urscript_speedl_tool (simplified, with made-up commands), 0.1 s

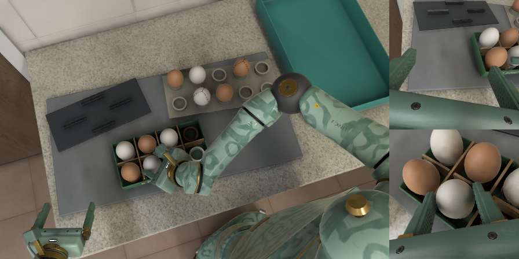R -125 965 232, -63 70 34, 47 -1 88, 51. L -313 872 96, -1 54 84, 100 0 1, 100. Base. Camera 1044, 0 94 33, 100 0 0

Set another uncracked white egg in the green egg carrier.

right: speedl(in_tool([-0.009, -0.002, 0.009, 0.00, 0.00, 0.00]), a=5)
right: rq_move(142)
left: speedl(in_tool([0.000, 0.000, 0.000, 0.00, 0.00, 0.00]), a=5)
left: rq_move(23)
set_base([0.000, 0.000, 0.00])
